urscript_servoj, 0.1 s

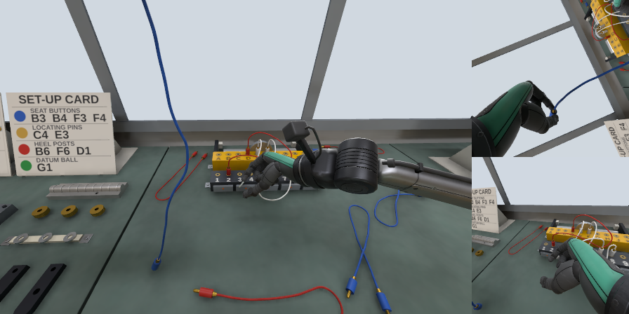R joints 91 66 -78 133 60 -47 91, 477 -45 147, 0 67 -74, 100 1 0, 22, tips 15 21 125, 15 72 126, 6 44 74, -9 41 66, -21 39 59. L joints 142 36 -69 112 63 -100 -9, 464 111 520, 72 60 -34, -64 77 -1, 4, tips 15 -32 124, 16 -56 126, 7 -45 63, -10 -43 56, -22 -42 51. Torso joints 172. Base. Camera 190 -4 431, 82 -4 -58, -4 -100 1
servoj([1.5883, 1.1465, -1.3614, 2.3203, 1.0477, -0.8180, 1.5897]) # right
rq_move(197) # right
set_thumb([0.015, 0.021, 0.125]) # right
set_index([0.015, 0.072, 0.126]) # right
set_middle([0.006, 0.044, 0.074]) # right
set_ring([-0.009, 0.041, 0.066]) # right
set_little([-0.021, 0.039, 0.059]) # right
servoj([2.4805, 0.6280, -1.1982, 1.9568, 1.1070, -1.7528, -0.1491]) # left
rq_move(244) # left
set_thumb([0.015, -0.032, 0.124]) # left
set_index([0.016, -0.056, 0.126]) # left
set_middle([0.007, -0.045, 0.063]) # left
set_ring([-0.010, -0.043, 0.056]) # left
set_little([-0.022, -0.042, 0.051]) # left
set_torso([0.172])
set_base([0.000, 0.000, 0.0000])

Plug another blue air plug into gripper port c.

rq_move(198) # right
set_ring([-0.010, 0.040, 0.066]) # right
rq_move(255) # left
set_thumb([0.017, -0.048, 0.119]) # left
set_index([0.019, -0.039, 0.119]) # left
set_middle([0.006, -0.045, 0.063]) # left
set_little([-0.021, -0.042, 0.051]) # left
set_base([0.000, 0.000, 0.0001])
